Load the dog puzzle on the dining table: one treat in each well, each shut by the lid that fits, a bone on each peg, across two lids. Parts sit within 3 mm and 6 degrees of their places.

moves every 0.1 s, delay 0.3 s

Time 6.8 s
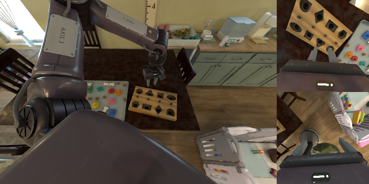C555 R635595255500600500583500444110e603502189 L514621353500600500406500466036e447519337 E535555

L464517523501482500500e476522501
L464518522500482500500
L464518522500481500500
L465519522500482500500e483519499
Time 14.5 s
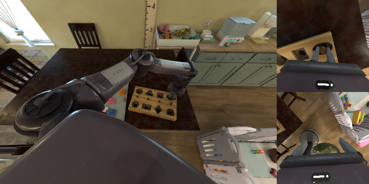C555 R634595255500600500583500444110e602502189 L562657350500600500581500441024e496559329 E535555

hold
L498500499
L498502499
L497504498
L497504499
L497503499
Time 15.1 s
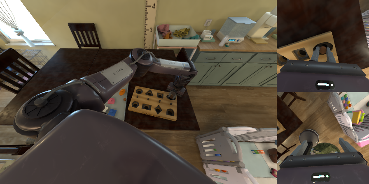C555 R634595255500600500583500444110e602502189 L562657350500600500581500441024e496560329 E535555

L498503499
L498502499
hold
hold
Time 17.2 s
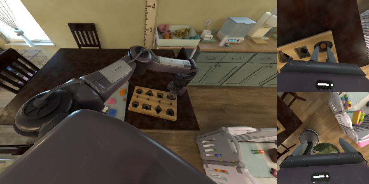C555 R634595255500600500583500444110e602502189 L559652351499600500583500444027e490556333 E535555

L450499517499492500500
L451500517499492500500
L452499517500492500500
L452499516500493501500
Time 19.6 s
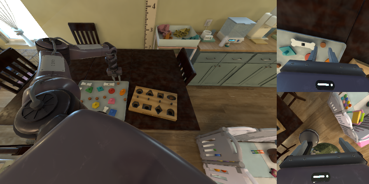C555 R635595255500600500583500444110e603502189 L448655391501600500599500514036e415552333 E535555

hold
hold
hold
L501499499
L502499499
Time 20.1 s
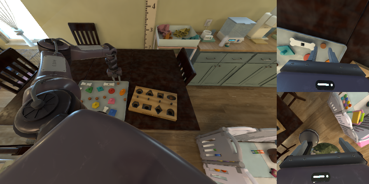C555 R635595255500600500583500444110e603502189 L448656391500600500599500516036e415552333 E535555

hold
hold
hold
L499507498
L500516498
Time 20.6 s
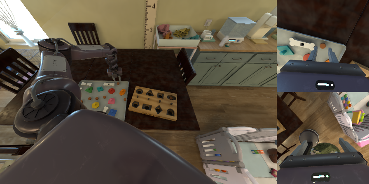C555 R635595255500600500583500444110e603503189 L449656391500600500599500516036e415553333 E535555

L500519498
L500517499
L500512499
L500506498501500500500
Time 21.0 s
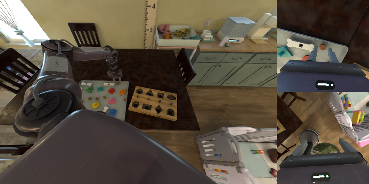C555 R635595255500600500583500444110e603503189 L449662391500600499599500516036e417555334 E535555

L500502498
hold
hold
hold
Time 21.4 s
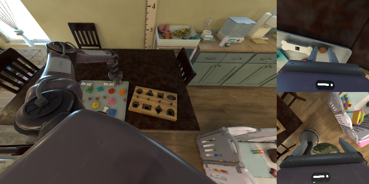C555 R635595255500600500583500444110e603502189 L449666390500600500599500516036e418556334 E535555

L500499499500500500486
hold
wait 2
L499497499
L500486499
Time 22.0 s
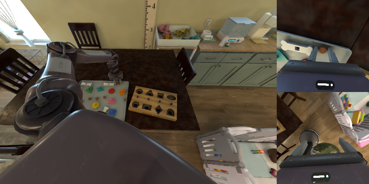C555 R635595255500600500583500444110e603503189 L449666390500600500599500516025e418556335 E535555

L502473497
L509464492
L519463485
L531472477
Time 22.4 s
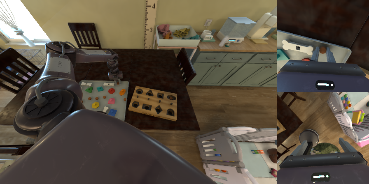C555 R635595255500600500583500444110e603502189 L449662390500600500599500516024e416554333 E535555

L539484471e506493505
L545492468
L546497468
L546500467
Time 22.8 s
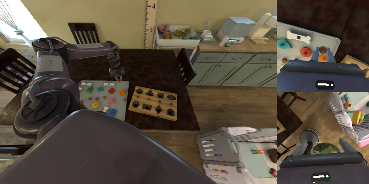C555 R635595255500600500583500444110e603502189 L459648383500600500599499516024e414550333 E535555

L545500467
L545500467
L545499467e532500513
L545499468
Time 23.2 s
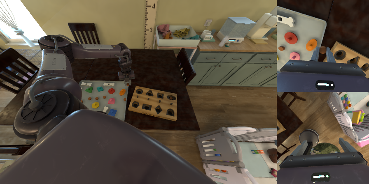C555 R635595255500600500583500444110e603503189 L480648370500600500599500516024e421551336 E535555

L545499468
L545500467
L545499468
L544500468e547503505
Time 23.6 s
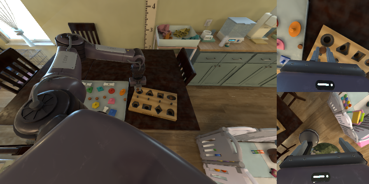C555 R635595255500600500583500444110e603503189 L502647354500600500599500516024e435552342 E535555

L545500468e550500502
L545499468e550495498
L544498468e552496495
L544499468e551502491
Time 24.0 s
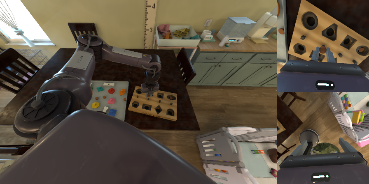C555 R635594255500600500583500444110e602502189 L520647342500600500599500516024e454552344 E535555

L543501469e550506487
L540504471
L535510474
L524516482
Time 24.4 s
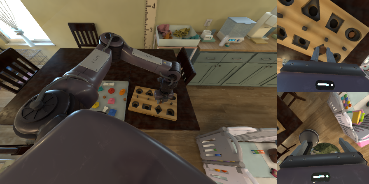C555 R635595255500600500583500444110e602502189 L543648327500600500599500516024e475552340 E535555

L513519490
L504516496
L499510499
L498504500
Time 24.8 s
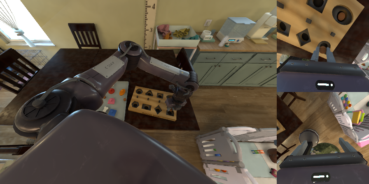C555 R634595255500600500583500444110e602503189 L554654320500600500599500516024e488558335 E535555

hold
hold
hold
hold
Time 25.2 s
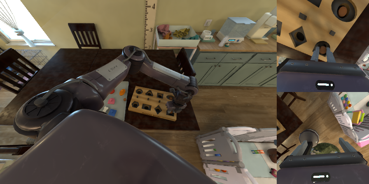C555 R634595255500600500583500444110e602503189 L555658319500600500599500516024e489559334 E535555

L498500500
L497500501
hold
hold
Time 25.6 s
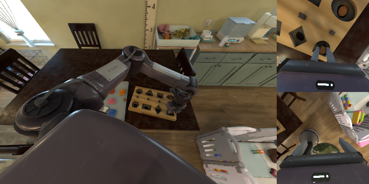C555 R634595255500600500583500444110e602503189 L555658319500600500599500516024e489560334 E535555

hold
L498499499
L497500499
L497502500
L498504500
